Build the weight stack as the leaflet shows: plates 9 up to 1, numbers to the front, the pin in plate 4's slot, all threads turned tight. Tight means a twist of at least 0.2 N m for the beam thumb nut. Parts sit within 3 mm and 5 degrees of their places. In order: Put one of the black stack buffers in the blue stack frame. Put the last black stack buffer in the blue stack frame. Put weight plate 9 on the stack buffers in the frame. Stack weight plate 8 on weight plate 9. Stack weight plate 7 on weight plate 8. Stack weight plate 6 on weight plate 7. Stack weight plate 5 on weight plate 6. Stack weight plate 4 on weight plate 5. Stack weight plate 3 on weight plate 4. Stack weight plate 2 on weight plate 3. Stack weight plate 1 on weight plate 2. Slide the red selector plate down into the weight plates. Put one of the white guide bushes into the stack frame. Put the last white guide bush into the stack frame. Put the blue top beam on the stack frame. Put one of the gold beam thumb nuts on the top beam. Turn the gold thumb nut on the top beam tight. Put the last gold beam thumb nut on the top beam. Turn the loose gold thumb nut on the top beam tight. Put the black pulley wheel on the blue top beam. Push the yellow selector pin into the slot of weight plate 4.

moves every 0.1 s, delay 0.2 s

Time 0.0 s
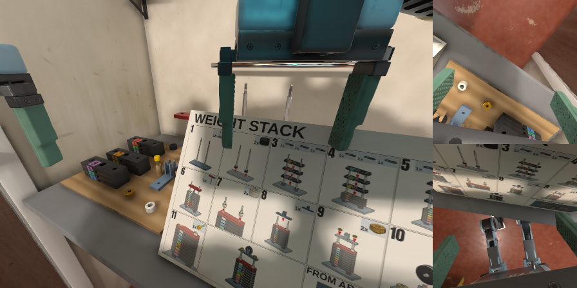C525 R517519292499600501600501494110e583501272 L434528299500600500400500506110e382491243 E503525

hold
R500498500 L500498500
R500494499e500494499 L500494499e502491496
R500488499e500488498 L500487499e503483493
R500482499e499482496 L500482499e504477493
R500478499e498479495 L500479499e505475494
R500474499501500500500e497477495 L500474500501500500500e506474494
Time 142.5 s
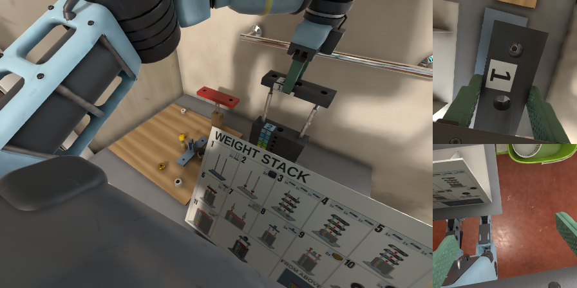C548 R584540237500600501588501453110e629521185 L546551343498600507561496579050e474511318 E527548

L500514500
L500515500e496506504
L500516499e497506504
L500516499e495507504
L500521499e496507504
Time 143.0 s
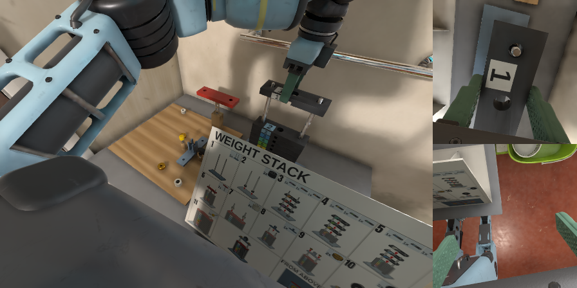C548 R584540237500600501588501453110e629521185 L546561343498600506561496579050e473514321 E527548

L500529500e496512506
L499536500e495518508
L500536499e497516506
L500531499e498515505
L500519499e499509503
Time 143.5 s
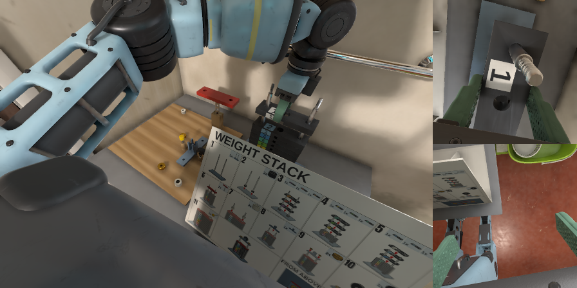C548 R584540237500600501588501453110e629521185 L546578343498600506561496580050e471522324 E527548

L499509499e498505502
L500501500500501499490e500501501
L500501500500501499490e498501501
L500501500500500499490e500500501
Le499500501
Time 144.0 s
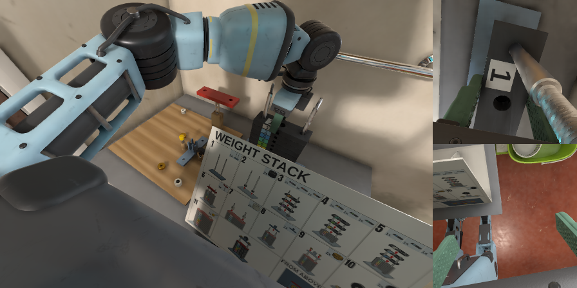C548 R584540237500600501588501453110e629521185 L546583343498600506561496579050e471525325 E527548

hold
hold
L500504500500500499518
hold
L500501501
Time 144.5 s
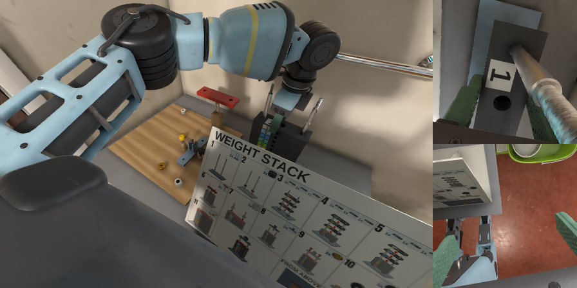C548 R584540237500600501588501453110e629521185 L546584343498600506561496579064e471525325 E527548

hold
L500498500
L500491500
L500481500
Re500500501 L500463499e502481493
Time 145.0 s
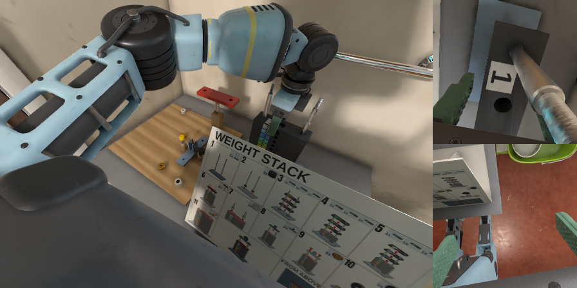C548 R584540237500600501588501453110e629521185 L546583343499600506561496579068e471525325 E527548

L501447499e503472489
L501438499
L497442502500500501500
L485463514
L471487528500499501500
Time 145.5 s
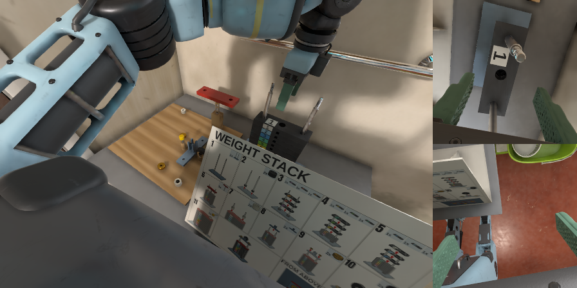C548 R584540237500600501588501453110e629521185 L545556343499600506561496579068e473512320 E527548

L460499539500498502500e473500510
L456502543500498502500e474500510
L455505544500498502500
L455509543499498503500
L455512543
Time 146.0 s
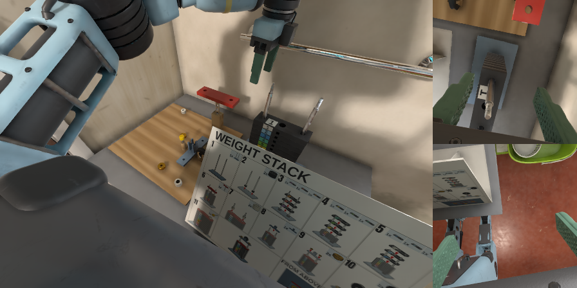C548 R584540237500600501588501453110e629521185 L525554363496600506559498581068e461513325 E527548

L457515542500499502500
L459520541e485511506
L462526537
L473529526
L485531515
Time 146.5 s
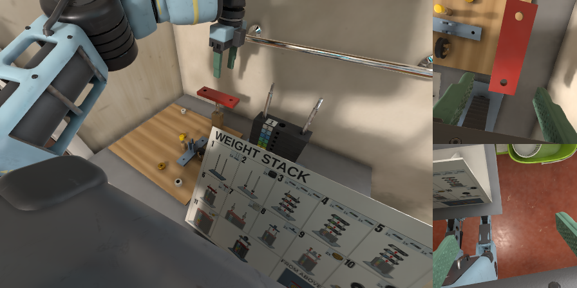C548 R584540237500600501588501453110e629521185 L503564386493600505558500582068e452520330 E527548

L495518507
L499505502
hold
L500500499
hold
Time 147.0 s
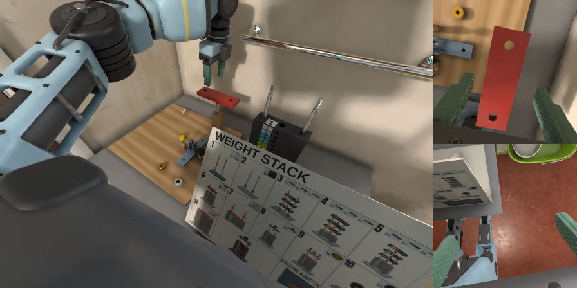C548 R584540237500600501588501453110e629521185 L499572390493600505558500582068e450525332 E527548

hold
L501516499500499500500
L502532498
L501538499e494514503
L500532500
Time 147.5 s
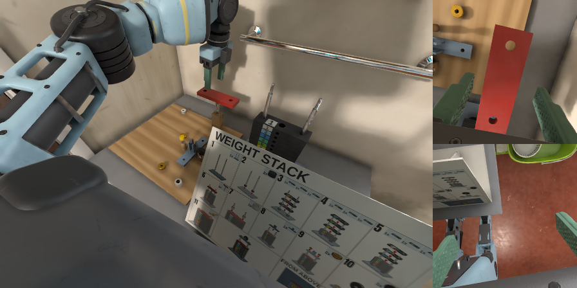C548 R584540237500600501588501453110e629521185 L499579390492600505557500582068e449528333 E527548

L500519499
hold
hold
hold
L500500500500500500460
L500500500500500500460
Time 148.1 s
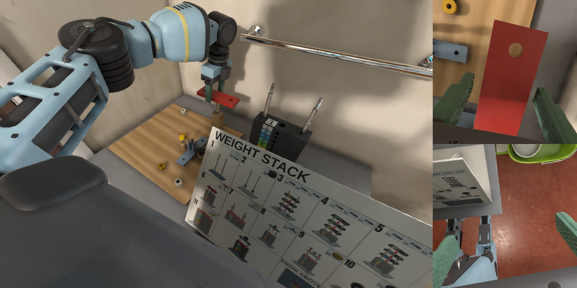C548 R584540237500600501588501453110e629521185 L499587389493600505557500582068e447531333 E527548

L500500500500500500460
L500500500500500500460
L500497500500500500490
L500484500500500500490
L500469500500500500490
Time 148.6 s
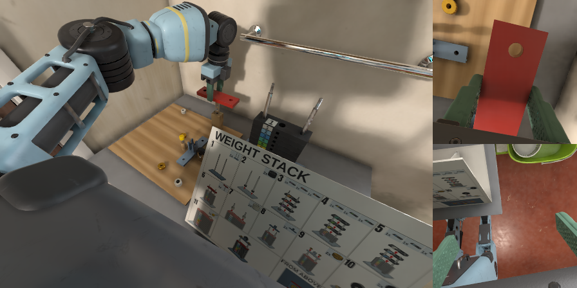C548 R584540237500600501588501453110e629521185 L499587389493600505557500582050e447531333 E527548

L500456499
L500451499
L501451499
L501455497e510478492
L504463485e499477493
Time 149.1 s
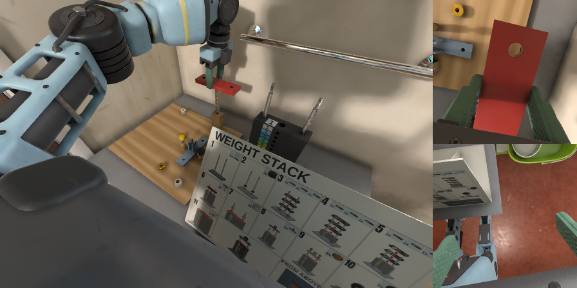C548 R584540237500600501588501453110e629521185 L499567389493600505557500582050e451522331 E527548

L507469471
L510471461500501500500
L511470458
L512469457
L514470457499501500500
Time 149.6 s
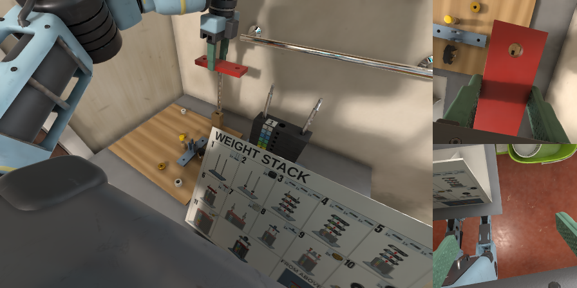C548 R584540237500600501588501453110e629521185 L502552376492600506558500582050e446512328 E527548

L517473456499502500500e501483491
L521477456e505483490
L526483456500501499500e513486492
L531489458500502499500e518489492
L536493462e526492491
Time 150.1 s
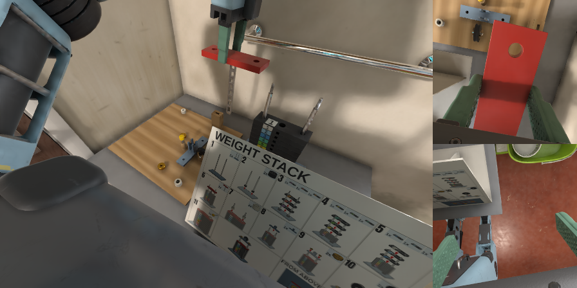C548 R584540237500600501588501453110e629521185 L511539353492600506559500581049e447503323 E527548

L541495469e534495490
L546498484e544499488
L548501499500501500500e552505485
L540501511e548508484
L529500516e540509484
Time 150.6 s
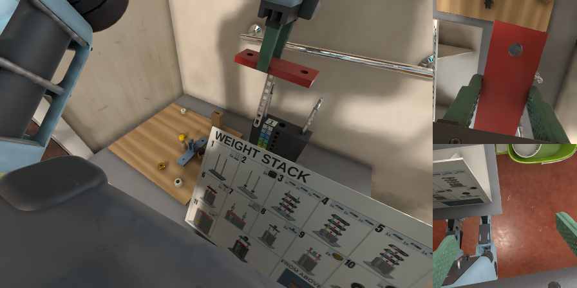C548 R584540237500600501588501453110e629521185 L535537339493600505561500579050e467502317 E527548

L513498513e523505490
L503498505e506503496
Le499499499
hold
hold
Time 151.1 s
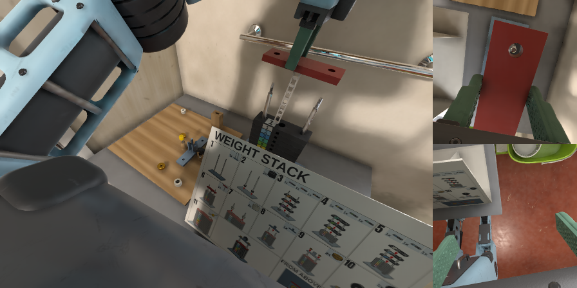C548 R584540237500600501588501453110e629521185 L543538343493600506561500579050e478505313 E527548

L504498499498499498500
L507498499497499496500
L507498499
L505498500
L502503499500500499500
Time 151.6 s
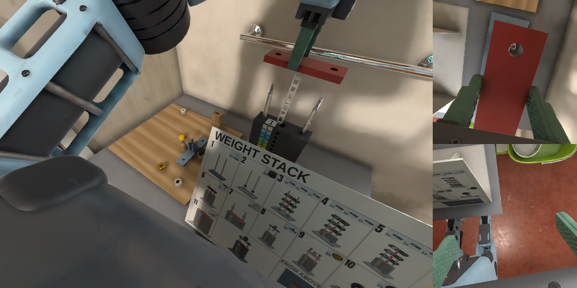C548 R584540237500600501588501453110e629521185 L545539343496600503560500580050e480506312 E527548

L500509499
L499513500
L499514500
L500516499
L500516499e496505506
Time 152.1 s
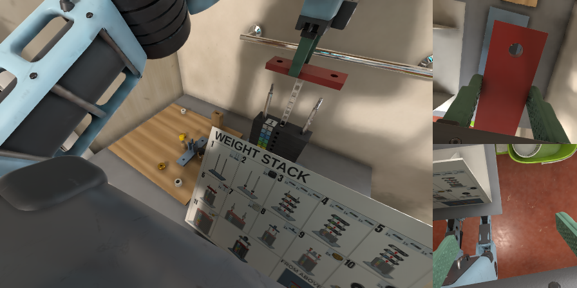C548 R584540237500600501588501453110e629521185 L546544343496600503560500580050e478509315 E527548

L500516499e495503504
L499516499
L499517499
L500518500
L500517500
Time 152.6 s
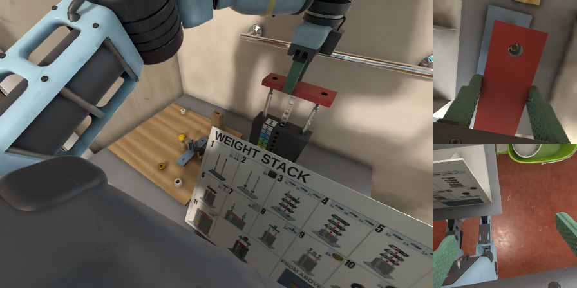C548 R584540237500600501588501453110e629521185 L546554343497600503560500580050e475512319 E527548

L500518499
L500522500
L500528499e497512506
L500530499e498512506
L499528500e498512506
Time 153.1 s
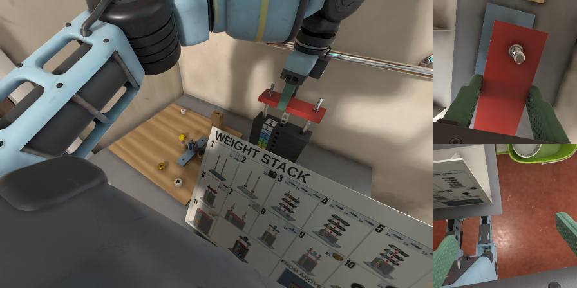C548 R584540237500600501588501453110e629521185 L546567343497600503560499580050e473518322 E527548

L499521500e499509504
L500514499e499506502
L500504499
hold
hold
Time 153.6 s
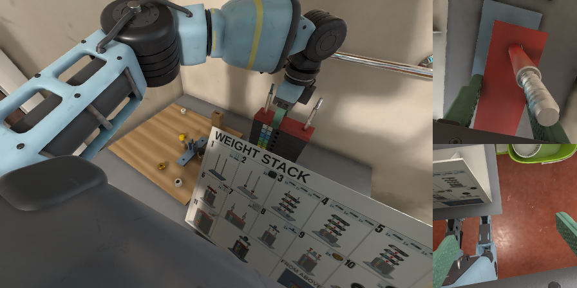C548 R584540237500600501588501453110e629521185 L546580343497600503560500580050e473523324 E527548

hold
L501503500500500500510
L501503500500500500506
L500500500
L499491500
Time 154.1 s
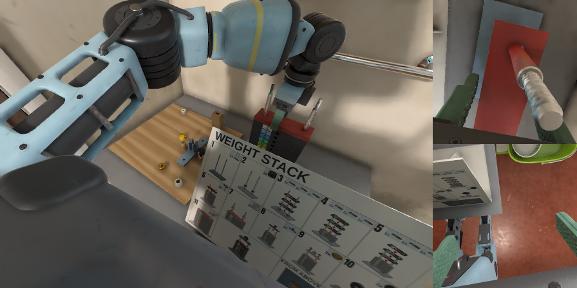C548 R584540237500600501588501453110e629521185 L546581343496600503560500580057e473524324 E527548

L499482500
L500467500
L501454499
L501447500e506475487
L498448499e505474486
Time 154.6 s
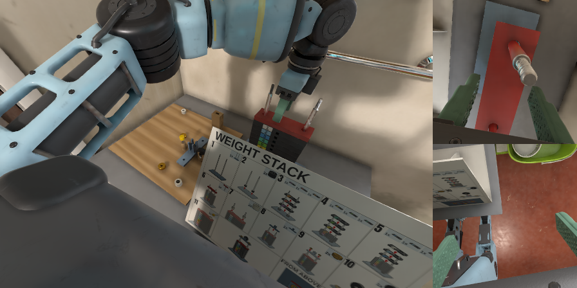C548 R584540237500600501588501453110e629521185 L546567343497600503560500580056e474518322 E527548

L487455496499497500500
L474464492498492500500
L457476488495484501500
L445486483492477502500e447487512
L439494481491471504500
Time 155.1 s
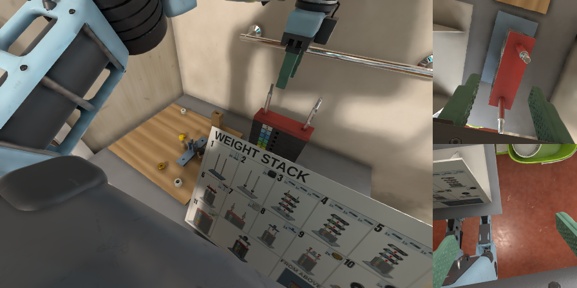C548 R584540237500600501588501453110e629521185 L535545340496600499550503587056e465507321 E527548

L438500480490468505500
L439508480489466507500
L441516481488464509500e444507503
L446525482488464511500
L451534482489464513500
